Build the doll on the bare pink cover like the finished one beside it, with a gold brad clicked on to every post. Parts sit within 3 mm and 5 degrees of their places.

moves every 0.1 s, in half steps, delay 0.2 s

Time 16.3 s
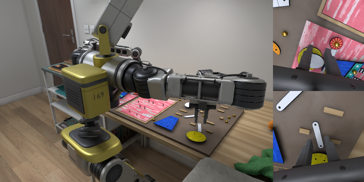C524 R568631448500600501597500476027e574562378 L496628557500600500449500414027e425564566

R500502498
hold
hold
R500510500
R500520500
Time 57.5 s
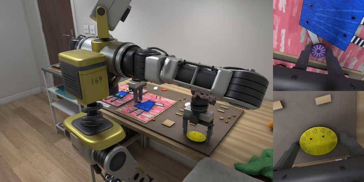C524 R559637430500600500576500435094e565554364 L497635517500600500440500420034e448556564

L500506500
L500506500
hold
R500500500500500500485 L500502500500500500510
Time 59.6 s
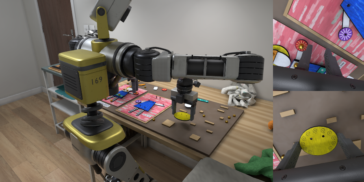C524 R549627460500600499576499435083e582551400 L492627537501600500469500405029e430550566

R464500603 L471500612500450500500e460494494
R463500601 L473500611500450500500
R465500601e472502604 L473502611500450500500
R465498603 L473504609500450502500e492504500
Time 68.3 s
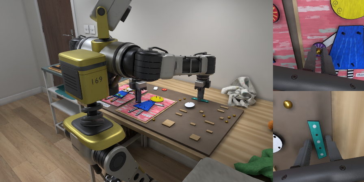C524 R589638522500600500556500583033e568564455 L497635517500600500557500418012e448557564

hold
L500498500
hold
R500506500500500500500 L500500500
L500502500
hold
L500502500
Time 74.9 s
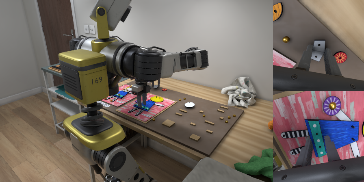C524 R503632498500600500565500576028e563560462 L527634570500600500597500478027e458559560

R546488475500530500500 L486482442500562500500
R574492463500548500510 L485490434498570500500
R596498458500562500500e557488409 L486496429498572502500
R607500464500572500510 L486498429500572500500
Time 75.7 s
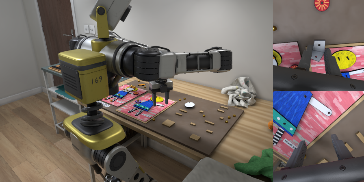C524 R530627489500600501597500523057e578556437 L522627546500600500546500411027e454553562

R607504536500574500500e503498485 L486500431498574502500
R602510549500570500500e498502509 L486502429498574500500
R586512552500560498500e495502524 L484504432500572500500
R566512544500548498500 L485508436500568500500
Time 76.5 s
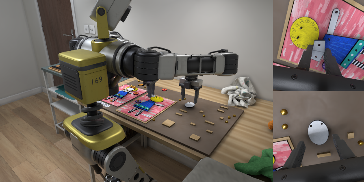C524 R569630503499600500576501435063e579558433 L516629516500600500443500418027e462554559

hold
hold
hold
L500502500
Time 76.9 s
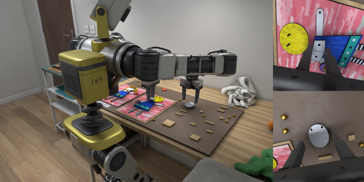C524 R569630503499600500575501434063e579558434 L515630513500600500435500424027e463554558

R500502500 L500506500500500498500
R500508500 L500510500
R502516500 L498512500
R502524500 L498512500
R502526500500498498500 L500510500
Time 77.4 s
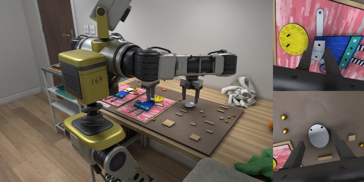C524 R569631503499600500576501434063e579559434 L515631513501600500435500424027e463555558

R500522500 L500508500
R500516500 L500506500
L500504500
hold
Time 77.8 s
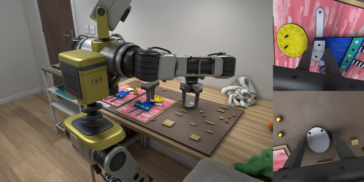C524 R569636503500600500576500435063e579561435 L515633513501600500435500424027e463556558

hold
hold
L500504500
L500506500
L500506500e502496500
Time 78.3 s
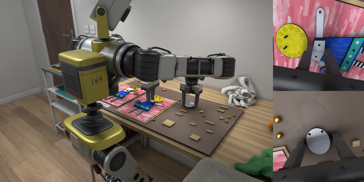C524 R569637503500600500576500435063e579561435 L515634513501600500435500424027e463556558

L500506500
hold
hold
hold
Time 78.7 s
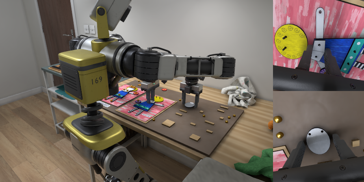C524 R569637503500600500576500435063e579561435 L515635513501600500435500424027e463556558

R500500500500500500483 L500502500500502500510
L500502500500502500507
hold
hold
L500496500
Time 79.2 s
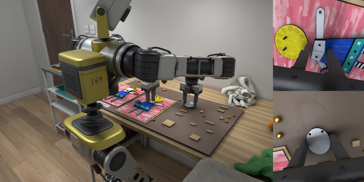C524 R569637503500600500576500435051e579561435 L515635513501600500435500424034e464556558

L500488500
R500496500 L500478500
R500486500 L500472500
R496474503 L496472503
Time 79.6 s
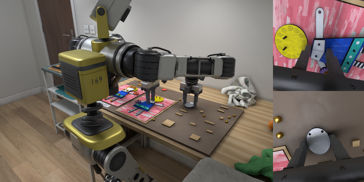C524 R569637503500600500576500435051e579561435 L515633513501600500435500424034e463555558

R491466504 L489476504
R476468511 L468484515500500500504
R451474520 L441490530
R429480531e487488539 L424496550500500500504
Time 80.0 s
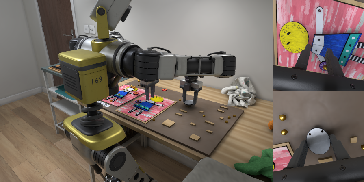C524 R568631504500600500576500435051e579559435 L513628514501600500434500424034e459552560

R416488537 L423498562
R408494541 L433500575500500502504e398484520
R406498541 L452500585
R408502539 L474500593
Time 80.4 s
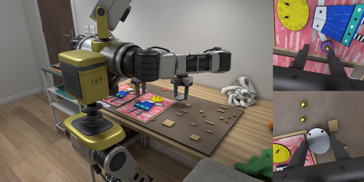C524 R554628509500600500576500435051e576557442 L500627523501600500435501424042e444551565

R410508538 L493500599
R419510535 L507500596
R434512529e464508544 L517500584
R455512521e473504530 L518502562
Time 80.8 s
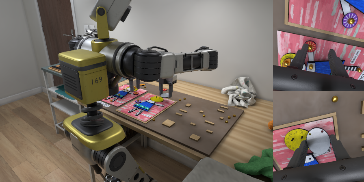C524 R534628518500600500576499435051e568559456 L493627542500600500435500424046e428549566

R474510511e483504518 L513500534
R489504504e495502505 L507500515
hold
hold
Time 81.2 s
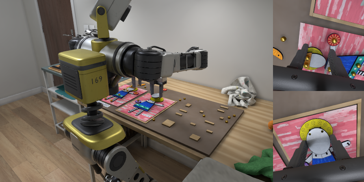C524 R524630522500600500576500435051e562561463 L496627556500600500435500424046e428549566

hold
R500500500
R500502500
R500504500
R500508500
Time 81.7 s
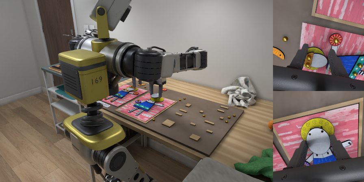C524 R523630522500600500576500435051e562561463 L496627557500600500435500424046e428549566

R500510500
R500510500
R500510500
R500508500
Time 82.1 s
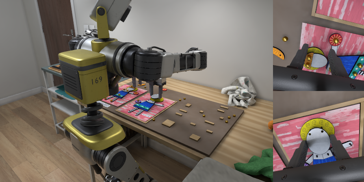C524 R523632522500600500576500435051e562562463 L496627557500600500435500424046e428549566

R500508500
hold
hold
hold
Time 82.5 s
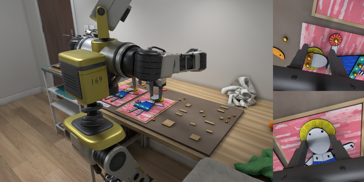C524 R523634522500600500576500435051e561563463 L496627557500600500435500424046e428549566

R500506500
R500510500
R500512500
R500510500
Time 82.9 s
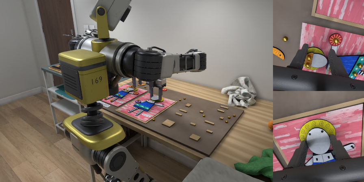C524 R523635522500600500576500435051e561563463 L496627557500600500435500424046e428549566

hold
R500502500500500500510
R500502500500500500507
hold
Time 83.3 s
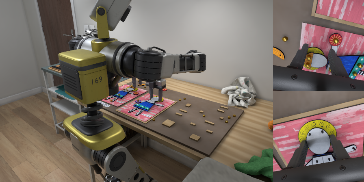C524 R523636522500600500576500435051e561564463 L496627557500600500435500424046e428549566

hold
hold
R500492500
R500482500
R500470500
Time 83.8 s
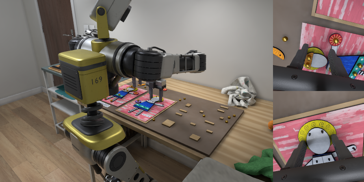C524 R523636522500600500576500435058e561564463 L496627557500600500435500424046e428549566

R500466500500500500497
R508470500500500500497 L506500501
R519478502500500500491 L515500501
R545486503 L538498505
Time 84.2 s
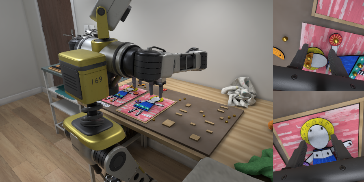C524 R524630522500600500576500435055e562562463 L496627557500600500435500424046e428549566

R573492506500500500486e522488475 L559498509
R598498509e522490475 L578500511
R608500509500500500496e520498476 L586500513
R612504508e516504478 L590500513
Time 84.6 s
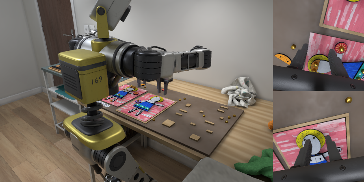C524 R535627523500600500576500435032e565559460 L506627558500600500435500424046e435550566

R606510509e509504486 L592500512
R591520508 L590504513
R571528506 L586508513502500498500
R544532504 L572510512
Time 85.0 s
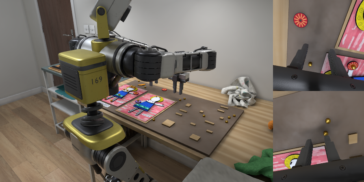C524 R558629526500600500576500435028e568559456 L525627561500600500434500424046e454552562

R521534502 L557512509
R506530501 L534510507
R500526500 L517506503
R500518500 L507502503
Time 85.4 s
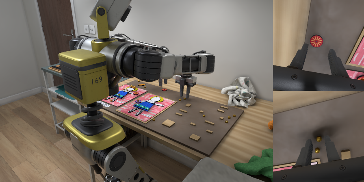C524 R567636526500600500576500435028e568563456 L540629563500600500434500424046e469556555

R500512500 L502500502
R500506500
hold
hold
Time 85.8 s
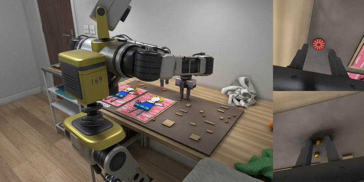C524 R567639526500600500576500435028e567565456 L541630563501600500434501424046e471557553

R500504500500502500472
hold
R498504500500500500500
hold
R498498500
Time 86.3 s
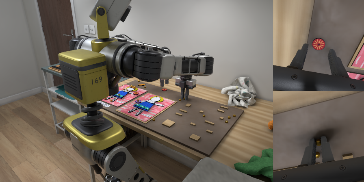C524 R567639526500600500576500435012e567565457 L541630563501600500435501424046e471557554

R498486500
R496470499
R491456496
R474456491e512470489
R448466484e512472489
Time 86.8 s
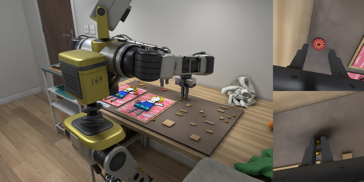C524 R566636526500600500576500435012e567564456 L541630563501600500435501424046e471557554

R426476476
R411486473
R404492470
R402498469
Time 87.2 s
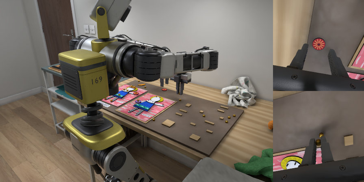C524 R556628523500600500576500435012e570559453 L541630563501600500435501424046e471557554

R402502469e492500512
R402508471e487500519
R413510473 Le502494500
R428512478
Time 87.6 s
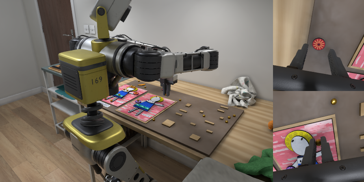C524 R535627516500600500576500435012e570559454 L541630563501600500435501424046e471557554

R450512484
R472510491
hold
R498502498
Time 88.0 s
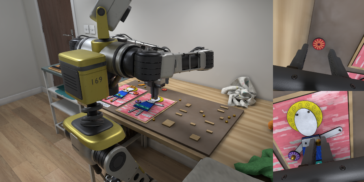C524 R520630511500600500576500435012e566560458 L541629563501600500435501424046e471556554

R500500500
hold
hold
R500502500
R500506500
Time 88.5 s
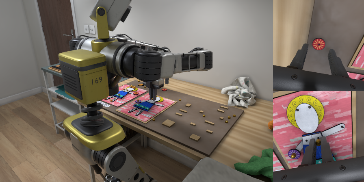C524 R518630511500600500576500435012e566561459 L541630563501600500435501424046e471556554

R500510502
R500512502
R500510500
R500508500
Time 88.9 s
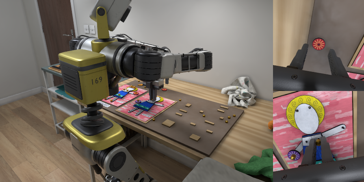C524 R518632511500600500576500435012e566561459 L541630563501600500435501424046e471556554

R500508500
R500510500
R500512500
R500514500
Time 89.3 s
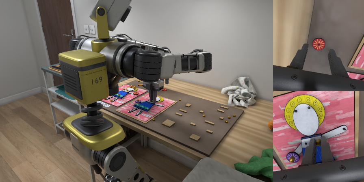C524 R518634511500600500576500435012e566563459 L541630563501600500435501424046e471556554

R500518500
R500522500
R500524500
R500524500
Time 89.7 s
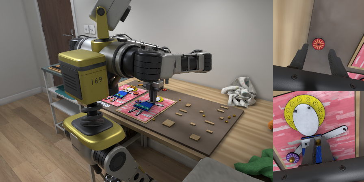C524 R518634511500600500576500435012e565563459 L541629563501600501435501424046e471556554

R500522500
R500520500 L500504502
R500514500 L500514502
R500510500 L500524500
R500504500 L500532500498500502500
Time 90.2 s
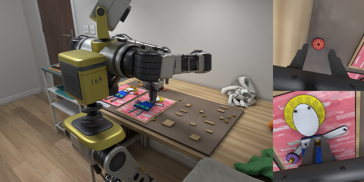C524 R518634511500600500576500435012e565563459 L541630563501600501435501424046e471556554

R500500500 L500536500
R500498500 L500530500
R500496500 L500520500
L500510500
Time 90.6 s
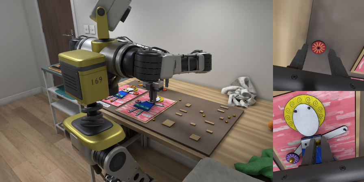C524 R518634511500600500576500435012e566563459 L541637563500600500435500424046e473561552

hold
hold
R500496500
R500492500
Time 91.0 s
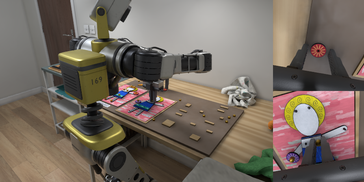C524 R518633511500600500576500435012e566563459 L541638563500600500435500424046e473562552

R500488500
R502488500
R502492500
hold
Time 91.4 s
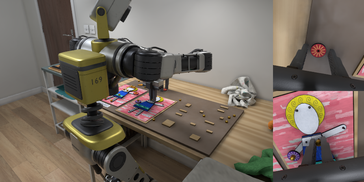C524 R518632511500600500576500435012e566562459 L541638563500600500435500424046e473562552

hold
R500504502
R500506502
R500508500
R500508500
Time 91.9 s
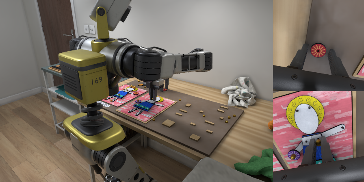C524 R518631511500600500576500435012e566562459 L541638563500600500435500424046e473562552

R500508500
R500508500
R500508500
R500508500
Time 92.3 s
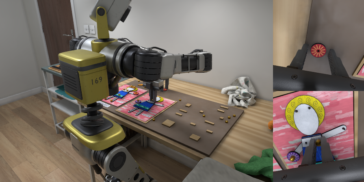C524 R518633511500600500576500435012e566562459 L541638563500600500435500424046e473562552

hold
hold
hold
R500500500500500500510
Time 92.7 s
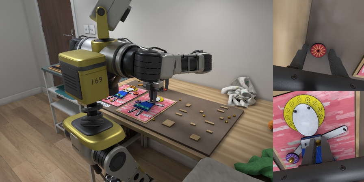C524 R518634511500600500576500435012e566563459 L541638563500600500435500424046e473562552

R500500500500500500507
hold
hold
R500492500
R500478500
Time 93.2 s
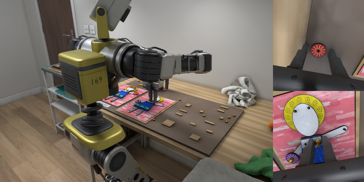C524 R518634511500600500576500435019e566563459 L541638563500600500435500424046e473562552

R500476500500500500497
hold
R502498502
R502500502500500500484
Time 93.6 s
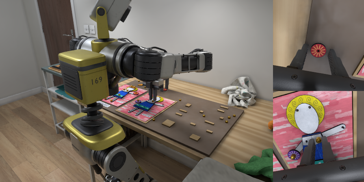C524 R518631511500600500576500435016e566562458 L541638563500600500435500424046e473562552

hold
R500502500
R500510500
R500520500e496504503
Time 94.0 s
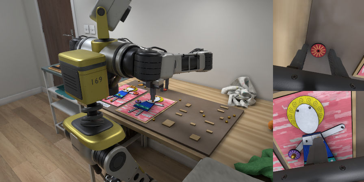C524 R518630511500600500576500435000e566561458 L541638563500600500435500424046e473562552

R500522500
R500530500
hold
hold
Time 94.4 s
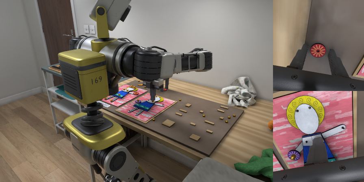C524 R518631511500600501576500435000e566561459 L541638563500600500435500424046e473562552

R500518500
R500508500
R500500500
R500496500500500500519
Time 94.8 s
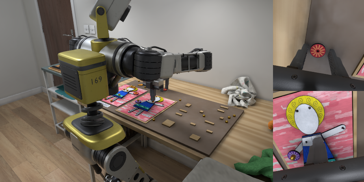C524 R518631511500600500576500435000e566561459 L541638563500600500435500424046e473562552

hold
hold
hold
hold
